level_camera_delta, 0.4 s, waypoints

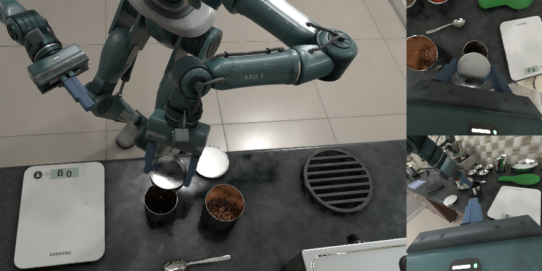R -167 632 453, 66 26 -70, -73 0 -68, 0. L 5 678 329, -14 87 -48, -96 0 30, 74. Camera 787, 9 84 53, 99 -11 0

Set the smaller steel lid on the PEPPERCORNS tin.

R500500500 L500502497499500500485
